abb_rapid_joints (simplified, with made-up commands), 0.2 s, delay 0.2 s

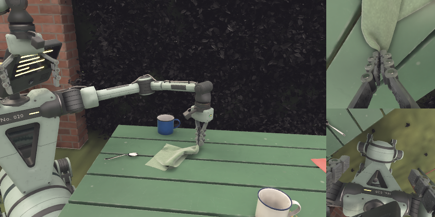R joints 154 15 -99 87 -29 102 -106, 332 29 342, 0 0 -100, 0 -100 0, 116. L joints 114 78 -105 73 92 -100 -89, 496 605 37, 0 0 -100, -99 -11 0, 2. Torso joints 154. Camera 1118 -103 553, -73 58 -36, 62 78 1
T_ROB_R: MoveAbsJ [154.0,14.7,-98.9,86.9,-28.6,101.7,-106.1], v10, fine, tool0;
T_ROB_R: g_MoveTo 116.0;
T_ROB_L: MoveAbsJ [113.8,77.9,-104.8,72.9,92.2,-99.6,-89.4], v10, fine, tool0;
T_ROB_L: g_MoveTo 1.7;
Set_torso [154.0];

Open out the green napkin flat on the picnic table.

T_ROB_R: MoveAbsJ [154.0,14.7,-98.9,86.7,-28.5,101.8,-106.1], v10, fine, tool0;
T_ROB_L: MoveAbsJ [113.1,77.7,-105.6,72.1,92.5,-98.1,-93.0], v20, fine, tool0;
T_ROB_L: g_MoveTo 0.0;
